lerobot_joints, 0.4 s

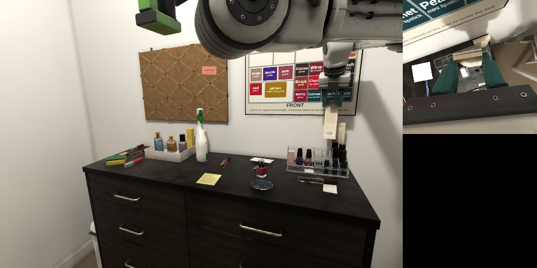R joints 57 88 -82 70 -104 73 23, 977 -205 283, 43 -7 -90, -15 -99 0, 42. Torso joints 565. Base. Camera 16 -87 361, 88 43 -22, 43 -90 -5
{"j1.pos": 56.5, "j2.pos": 88.3, "j3.pos": -82.1, "j4.pos": 69.9, "j5.pos": -104.1, "j6.pos": 72.6, "j7.pos": 22.5, "grip.pos": 45, "t1.pos": 565.1, "forward.pos": 0.0, "left.pos": 0.0, "turn_left.pos": 0.0}

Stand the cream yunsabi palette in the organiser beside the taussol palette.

{"j1.pos": 59.3, "j2.pos": 86.2, "j3.pos": -80.7, "j4.pos": 69.1, "j5.pos": -104.0, "j6.pos": 66.7, "j7.pos": 13.6, "grip.pos": 38, "t1.pos": 565.2, "forward.pos": 0.0, "left.pos": 0.0, "turn_left.pos": 0.0}
